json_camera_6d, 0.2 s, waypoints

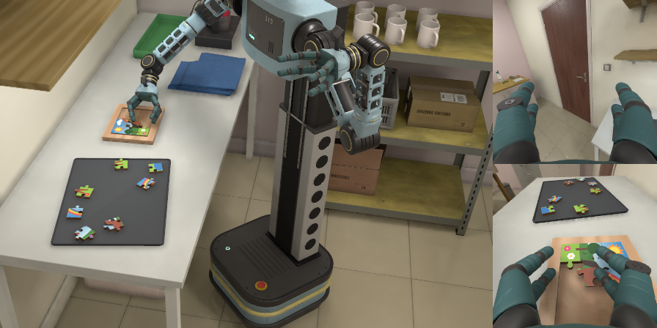R -380 -171 2395, -10 92 -37, -99 -8 7, 59, tips 19 -38 131, 19 38 131, -19 37 130, -19 -38 131. L 119 -209 1531, -87 32 -37, -48 -45 75, 112, tips 19 66 131, 19 -66 131, -19 -66 131, -19 66 131. Base. Camera 1381, 4 -80 -60
{"right": {"position": [-0.380, -0.171, 2.395], "rotation": [-0.039, -0.379, -0.925, -0.994, -0.079, 0.074], "gripper": 0.059, "thumb": [0.019, -0.038, 0.131], "index": [0.019, 0.038, 0.131], "middle": [-0.019, 0.037, 0.130], "ring": [-0.019, -0.038, 0.131]}, "left": {"position": [0.119, -0.209, 1.531], "rotation": [-0.077, -0.835, -0.544, -0.483, -0.446, 0.753], "gripper": 0.112, "thumb": [0.019, 0.066, 0.131], "index": [0.019, -0.066, 0.131], "middle": [-0.019, -0.066, 0.131], "ring": [-0.019, 0.066, 0.131]}, "base": [0.000, 0.000, 0.000]}

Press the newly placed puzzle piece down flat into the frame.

{"right": {"position": [-0.379, -0.171, 2.394], "rotation": [-0.063, -0.377, -0.924, -0.994, -0.056, 0.091], "gripper": 0.059, "thumb": [0.019, -0.038, 0.131], "index": [0.019, 0.038, 0.131], "middle": [-0.019, 0.038, 0.131], "ring": [-0.019, -0.038, 0.131]}, "left": {"position": [0.118, -0.209, 1.531], "rotation": [-0.080, -0.835, -0.545, -0.483, -0.446, 0.754], "gripper": 0.112, "thumb": [0.019, 0.066, 0.131], "index": [0.019, -0.066, 0.131], "middle": [-0.019, -0.066, 0.131], "ring": [-0.019, 0.066, 0.131]}, "base": [0.000, 0.000, 0.000]}
